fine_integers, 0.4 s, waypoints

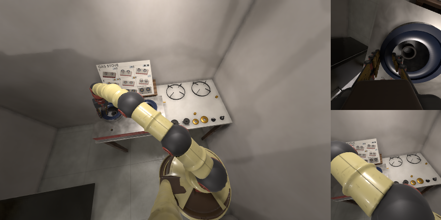R 442 724 128, -20 26 -95, 56 -77 -33, 38. Base. Camera 43 203 955, 48 1 -88, 3 -100 1
44230,72378,12807,-26853,-8726,1531,3830,0,0,0

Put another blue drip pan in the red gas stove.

44227,72384,10593,-26857,-8725,1473,0,-13,21,0
